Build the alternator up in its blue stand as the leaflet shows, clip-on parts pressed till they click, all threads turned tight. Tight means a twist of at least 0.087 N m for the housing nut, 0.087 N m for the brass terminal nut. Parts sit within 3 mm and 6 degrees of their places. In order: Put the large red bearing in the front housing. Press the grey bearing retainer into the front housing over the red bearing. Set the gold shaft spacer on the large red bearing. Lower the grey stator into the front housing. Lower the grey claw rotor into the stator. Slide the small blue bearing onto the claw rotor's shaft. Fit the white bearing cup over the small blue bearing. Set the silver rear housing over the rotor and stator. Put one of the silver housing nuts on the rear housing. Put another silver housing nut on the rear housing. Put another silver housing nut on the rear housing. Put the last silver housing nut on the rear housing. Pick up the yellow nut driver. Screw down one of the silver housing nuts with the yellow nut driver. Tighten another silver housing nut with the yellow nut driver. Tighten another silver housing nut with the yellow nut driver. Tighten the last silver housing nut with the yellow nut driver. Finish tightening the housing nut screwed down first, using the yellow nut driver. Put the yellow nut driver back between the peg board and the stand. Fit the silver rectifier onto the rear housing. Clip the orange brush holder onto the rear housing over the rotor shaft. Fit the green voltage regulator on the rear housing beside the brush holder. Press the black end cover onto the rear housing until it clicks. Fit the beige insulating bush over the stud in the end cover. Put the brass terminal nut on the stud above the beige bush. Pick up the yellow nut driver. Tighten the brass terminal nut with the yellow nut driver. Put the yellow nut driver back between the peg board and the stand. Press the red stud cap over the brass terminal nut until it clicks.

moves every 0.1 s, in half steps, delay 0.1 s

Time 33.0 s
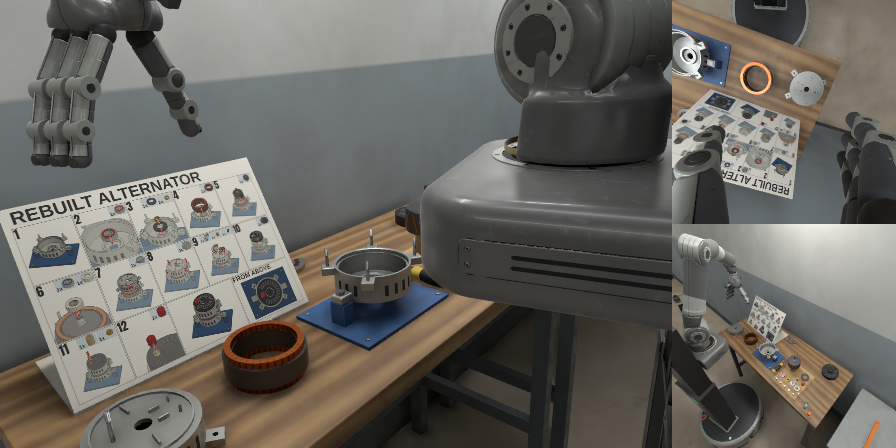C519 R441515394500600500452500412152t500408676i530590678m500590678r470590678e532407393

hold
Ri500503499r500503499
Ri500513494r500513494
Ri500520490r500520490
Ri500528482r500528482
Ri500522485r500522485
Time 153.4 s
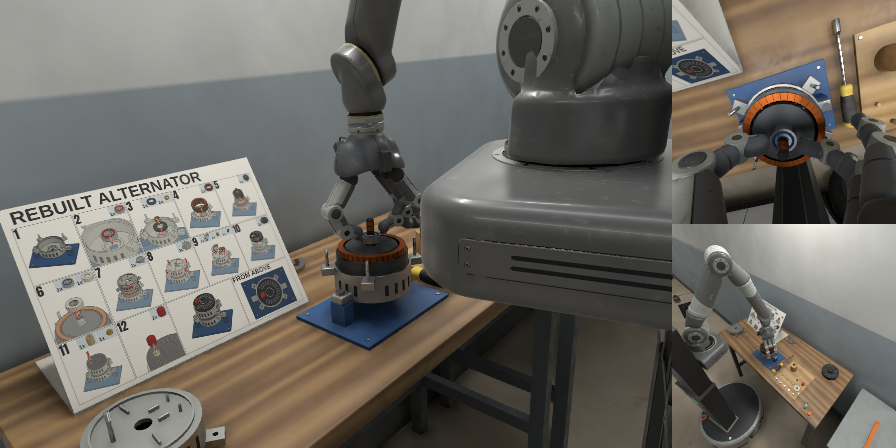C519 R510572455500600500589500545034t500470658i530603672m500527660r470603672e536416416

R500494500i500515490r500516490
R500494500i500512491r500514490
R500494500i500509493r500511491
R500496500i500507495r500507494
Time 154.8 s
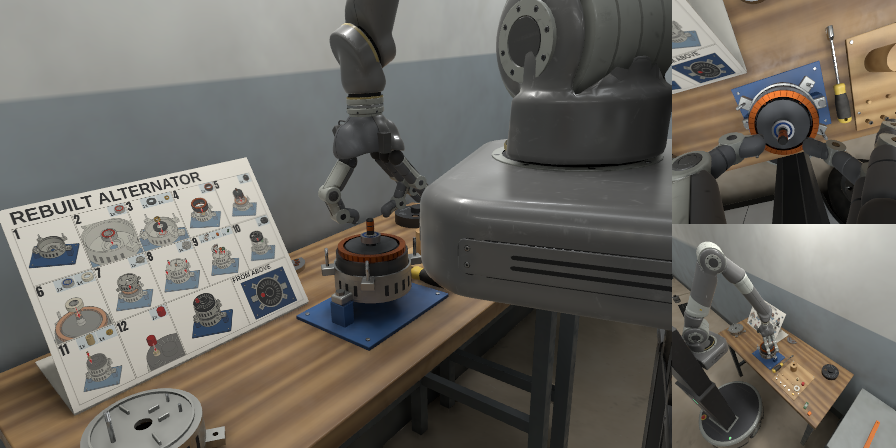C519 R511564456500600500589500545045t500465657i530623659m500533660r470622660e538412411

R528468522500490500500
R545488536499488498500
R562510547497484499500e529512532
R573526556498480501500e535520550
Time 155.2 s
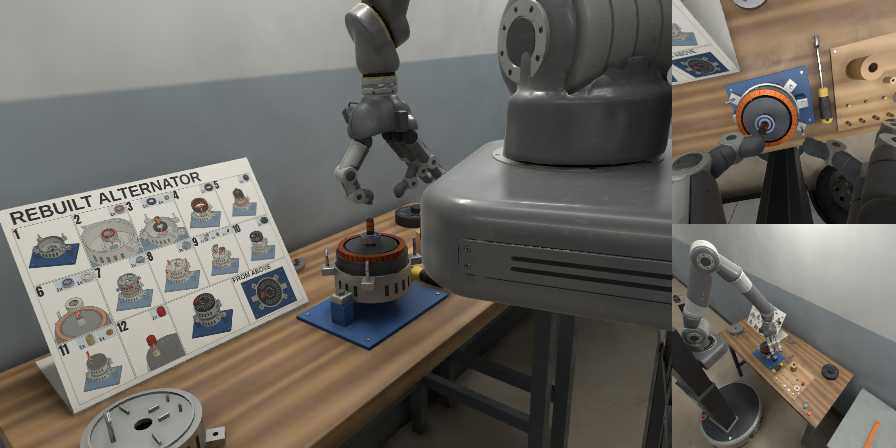C519 R519558462500600500585500552045t500465658i530623659m500533660r470622660e543410407

R579534561500480500500e534524554
R578534559502480499500
R578534559502478499500
R579536561502478499500
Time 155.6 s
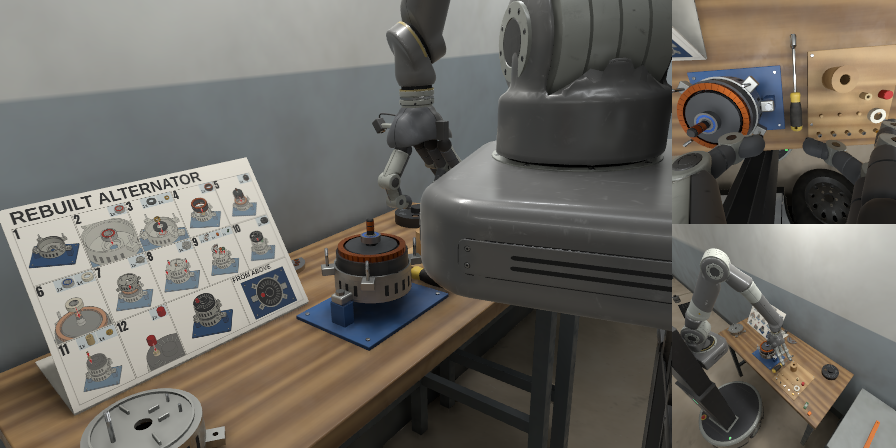C519 R538567477500600500574500567045t500465658i530623659m500533660r470622660e554417422

R579536563500480500500
R579534561500480500500
R581534560502478499500
R580536558502478499500e555544541
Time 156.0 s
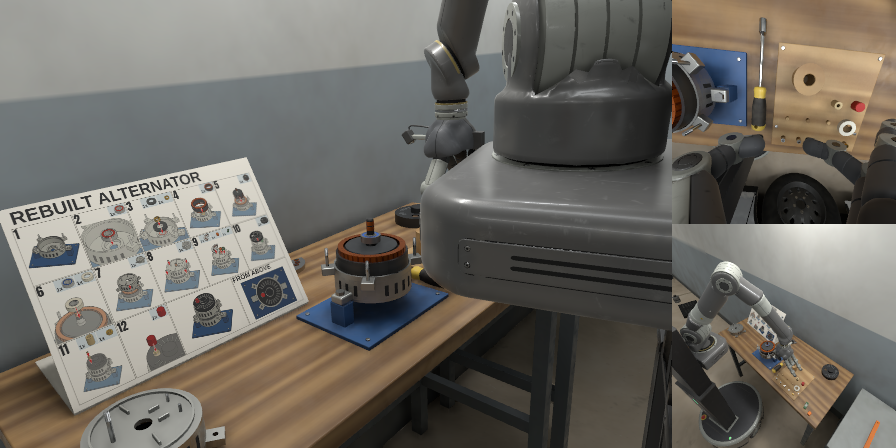C519 R554574489500600499563501578045t500465658i530623659m500533660r470622660e561424431

R579536561502480499500
R579536561502480499500
R575536556502480499500
R569538551502482499500
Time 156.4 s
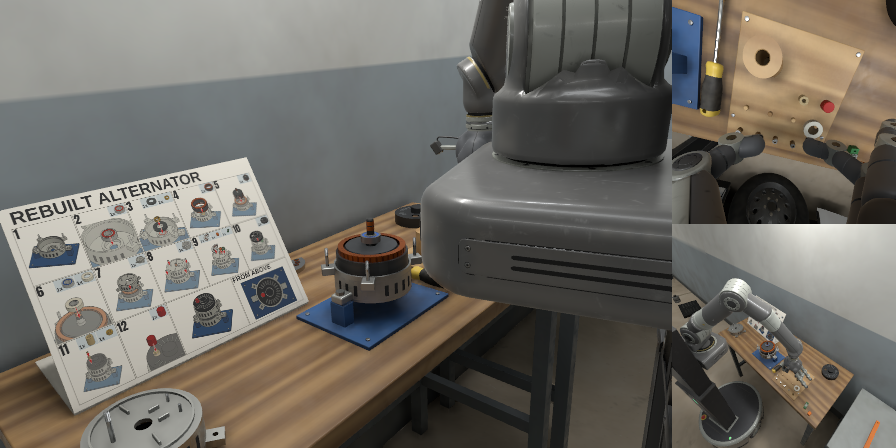C519 R573583504500600499548501588045t500465658i530623659m500533660r470622660e576438442

R555542541502486499500
R539544529502490499500
R520540517502494499500
R506532506
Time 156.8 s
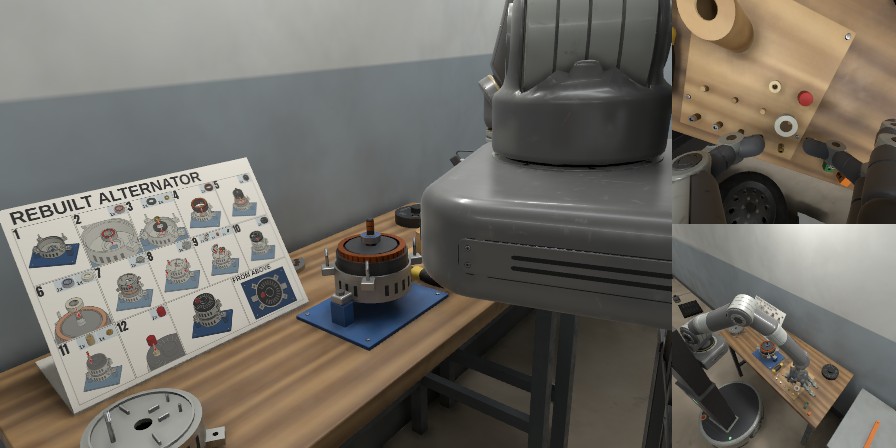C519 R583593511499600499540501592045t500465658i530623659m500533660r470622660e582448448

R502520499
R500510500
hold
hold
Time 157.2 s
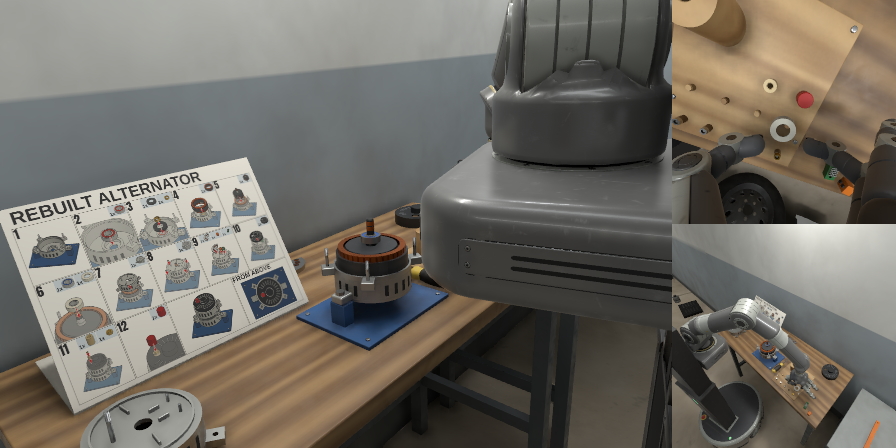C519 R583596511500600500540500592045t500465658i530623659m500533660r470622660e582450449

hold
hold
R500504500
R500512500
R500520500
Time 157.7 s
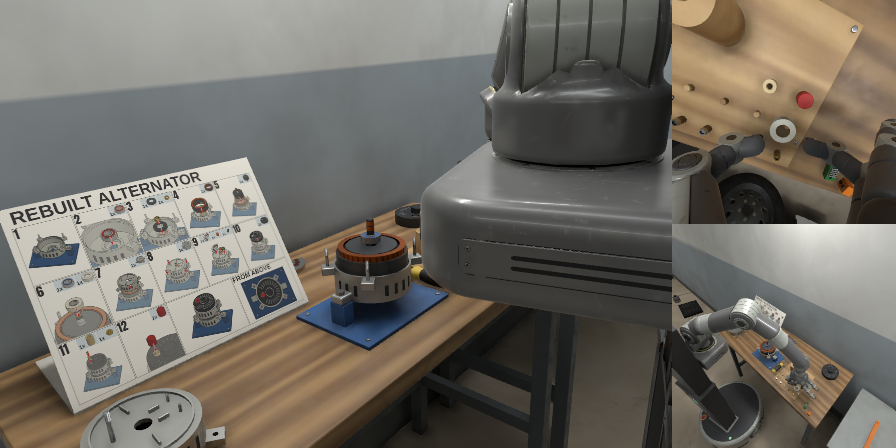C519 R583597511500600500540500592045t500465658i530623659m500533660r470622660e582450449

R500526500
R500524500
R499520498e506514506
R499514498e507508502
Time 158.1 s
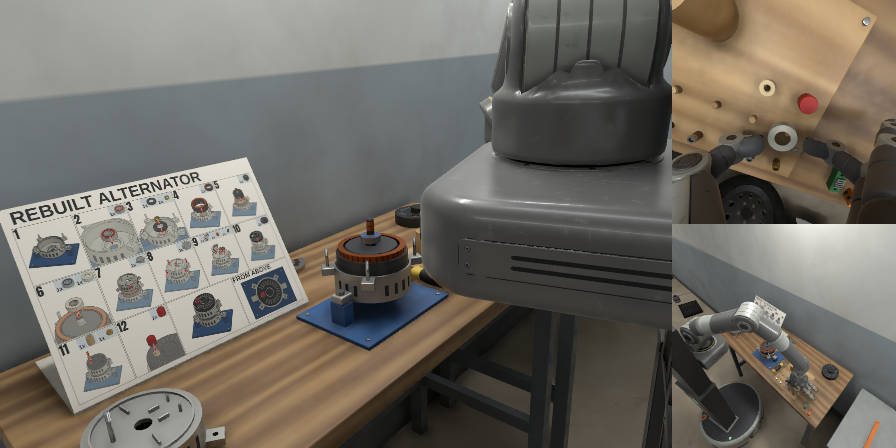C519 R583602511500600500540500592045t500465658i530623659m500533660r470622660e582454451

R500508500
hold
hold
hold
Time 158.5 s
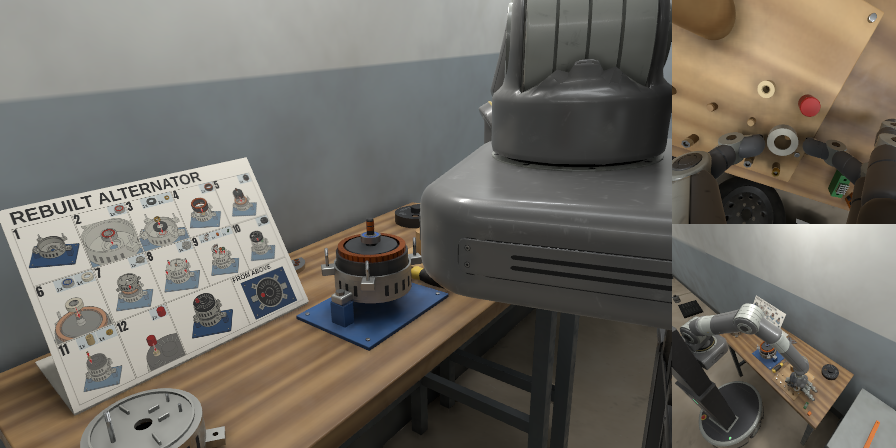C519 R583603511500600500540500592045t500465658i530623659m500533660r470622660e583456452

Rt500502500i500502498m500496500r500503497
Rt500510500m500488500
Rt500511500
Rt500503500i500502498m500499500r500503497
Rt500503499i500499501m500498498r500500499
Ri500496503r500497502
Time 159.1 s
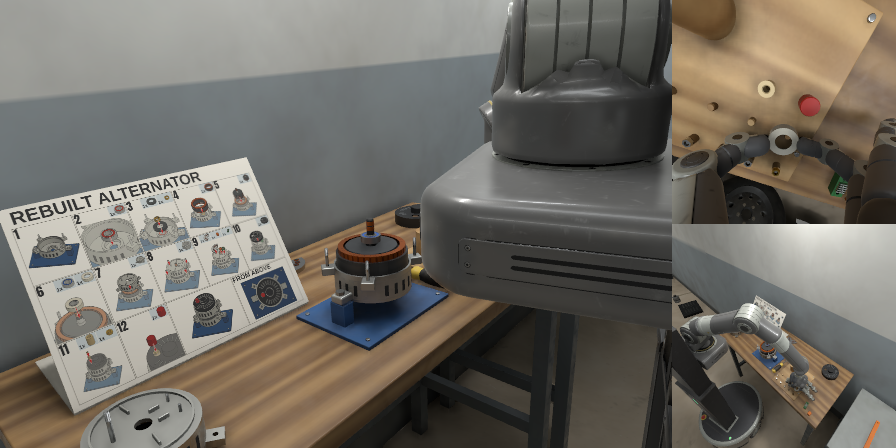C519 R583603511500600500540500592032t500471658i530622660m500526661r470621661e583455452

Rt500503499i500494504m500496498r500496503
Ri500494504r500498502
Rt500503499i500492506
Ri500492505r500501499
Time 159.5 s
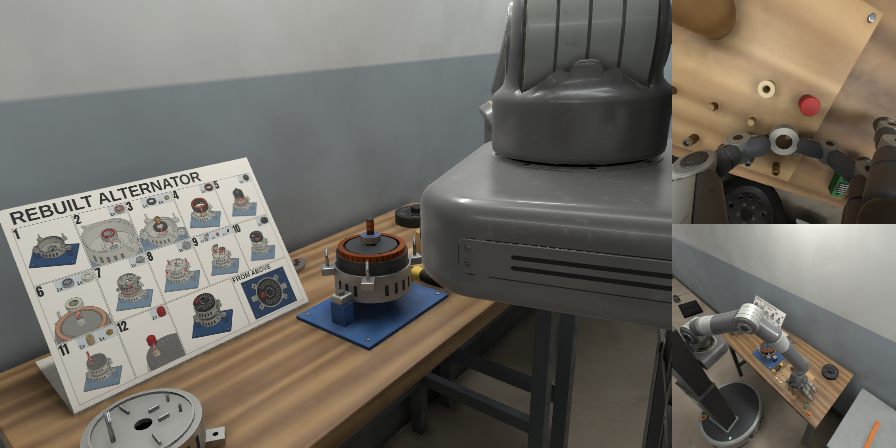C519 R583603511500600500540500592031t500472658i530615664m500526659r470612667e583455452

Ri500492505m500496499
hold
R500498500i500496503r500497502
R500492500
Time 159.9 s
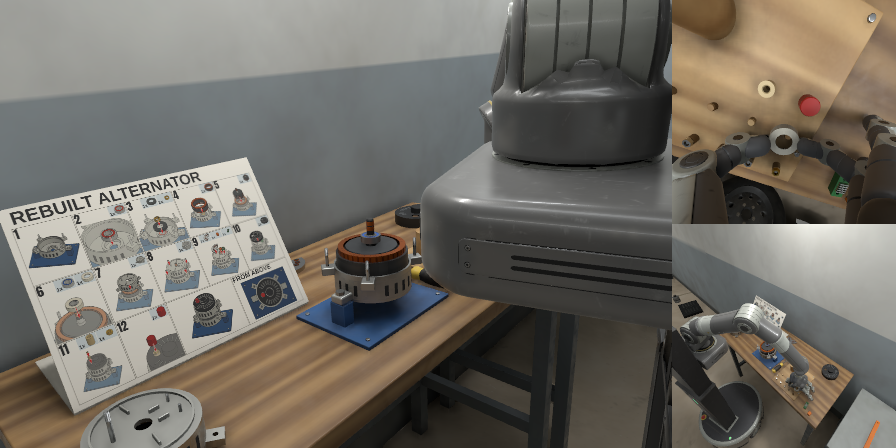C519 R583603511500600500540500592031t500472658i530607670m500526659r470613667e583455452

R500480500t500504499i500497502r500495503
R499466498t500504498i500496502m500495498r500495503
R497450499500498500500r500494504
R495442497i500495502r500493504
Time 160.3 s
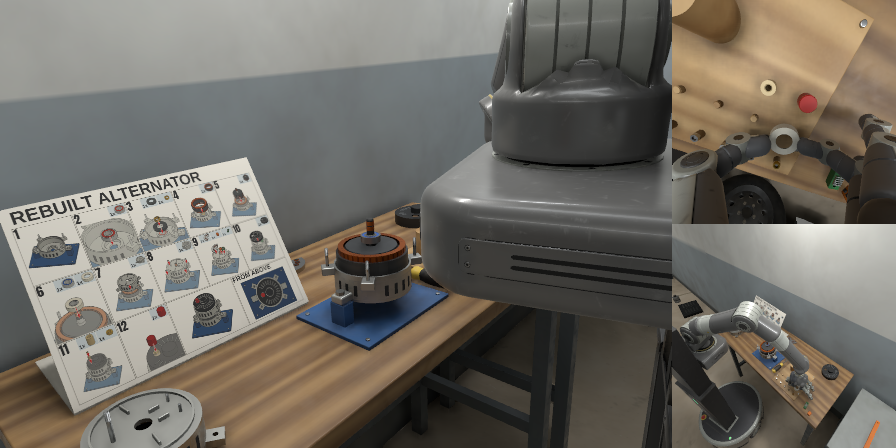C519 R583599511500600500540500592030t500472658i530603672m500526659r470608670e583452450

R486440488500496500500i500495502
R472442478500492500500i500495502
R453448467500488500500i500496502r500496502
R439458455498484501500
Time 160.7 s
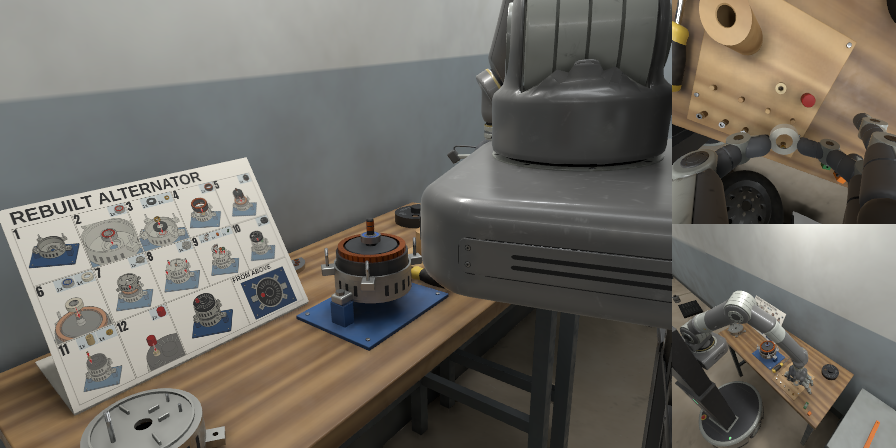C519 R579586509500600501536499593030t500472658i530597675m500526659r470601673e580442444

R430466447497480499500e473454469
R426468442497480499500r500497501
R422470441498478501500
R420470442498478501500
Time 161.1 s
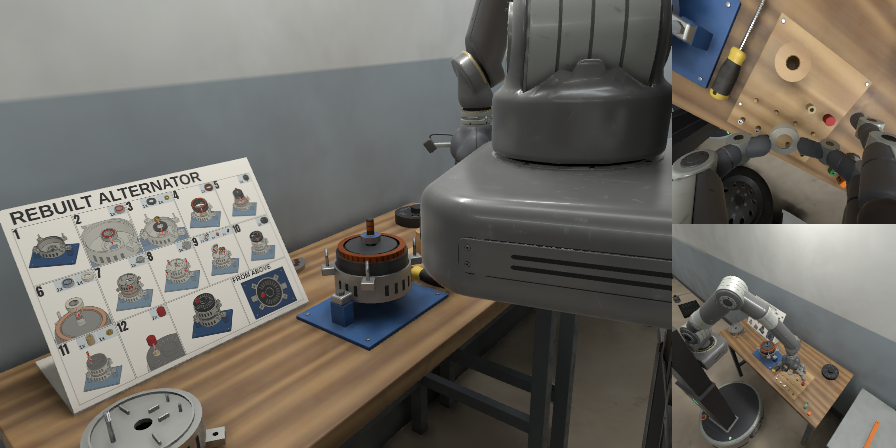C519 R562576495500600500521499598030t500472658i530595676m500526659r470597675e572428434

R422470441498480501500r500498501
R422468441498480501500
R421468439498478501500
R421470439498478501500
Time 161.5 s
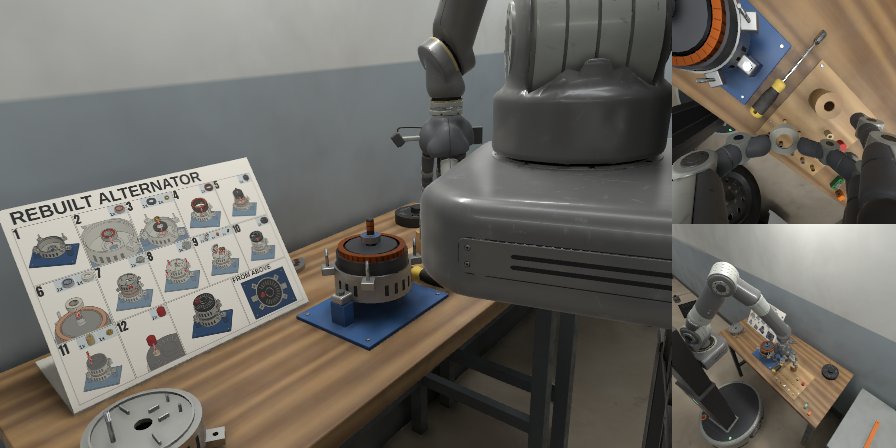C519 R547570484500600500506500600030t500472658i530595676m500526659r470596676e565422428

R422470441498478501500e475474462
R422470441498478501500e477476461
R424470441498480501500e473476462
R423470443498480501500e474478464
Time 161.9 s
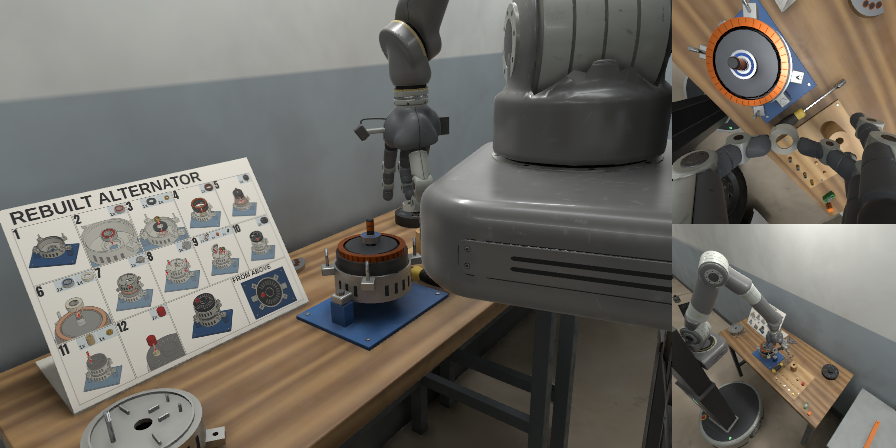C519 R527563468500600500487500599030t500472658i530595676m500526659r470595676e556413416

R431476449498482501500e478484471
R442484458500484500500
R458492469498488501500
R472498480499492503500
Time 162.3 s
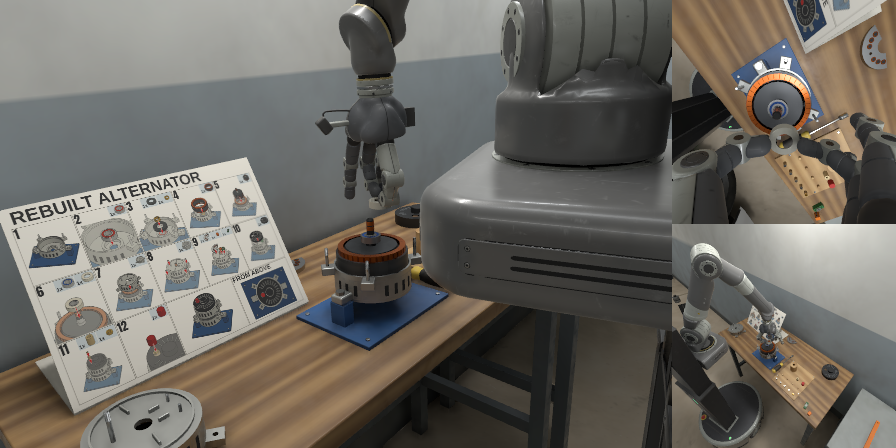C519 R514558459501600501475500597030t500472658i530595676m500526659r470595676e552411411

R486504490
hold
R500502500
hold
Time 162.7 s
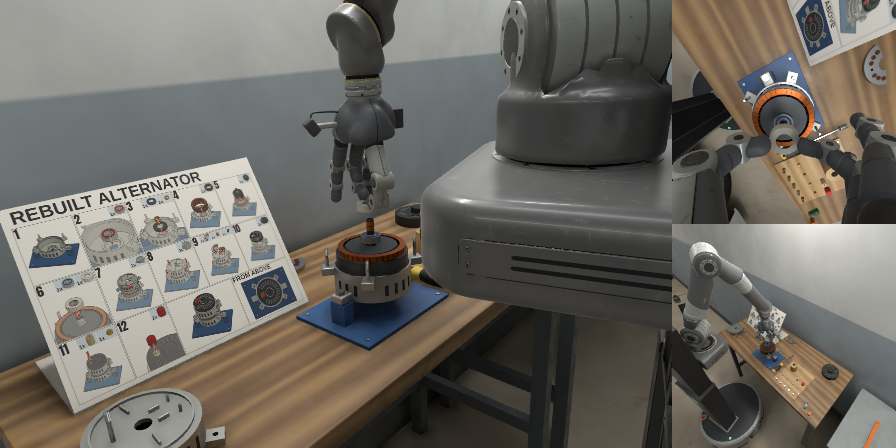C519 R510558456500600500471500596030t500472658i530595676m500526659r470595676e551411411

hold
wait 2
R500506500
R501512497
R501520497
